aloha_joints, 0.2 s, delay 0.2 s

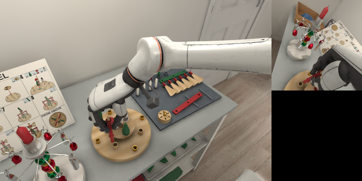R joints -22 1 108 18 52 -69, 523 299 160, 0 0 -100, 50 87 0, 5, tips 21 52 176, 34 77 178, 9 80 178, -14 61 79, -31 59 72. Torso joints 395. Base. Camera 188 417 644, 61 -40 -68, -55 -84 1
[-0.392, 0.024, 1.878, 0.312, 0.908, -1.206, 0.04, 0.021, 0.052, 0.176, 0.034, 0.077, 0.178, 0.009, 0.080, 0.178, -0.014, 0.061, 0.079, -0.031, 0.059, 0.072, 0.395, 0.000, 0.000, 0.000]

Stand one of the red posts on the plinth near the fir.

[-0.391, 0.010, 1.897, 0.318, 0.899, -1.209, 0.00, 0.021, 0.060, 0.174, 0.033, 0.074, 0.177, 0.009, 0.075, 0.176, -0.014, 0.061, 0.079, -0.030, 0.059, 0.073, 0.395, 0.000, 0.000, 0.000]
